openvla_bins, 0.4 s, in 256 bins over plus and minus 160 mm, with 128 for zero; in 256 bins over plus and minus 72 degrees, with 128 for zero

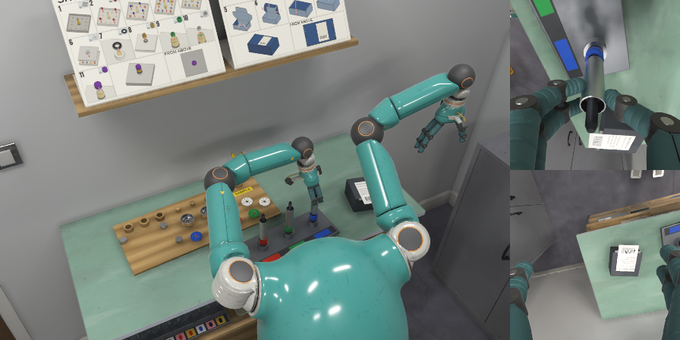R 576 -86 1541, 1 74 67, -96 18 -19, 126, tips 0 -75 146, 12 74 147, -12 74 147. L 208 92 1729, 25 69 68, -21 -64 74, 16, tips 0 17 145, 12 -17 146, -12 -15 146. Base. Camera 1376, -1 -74 -67

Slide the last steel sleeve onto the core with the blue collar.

128 128 128 128 128 128 255 128 128 128 128 128 128 128 128 128 128 132 131 128 128 128 3 128 128 128 128 128 128 128 128 128 128 128 128
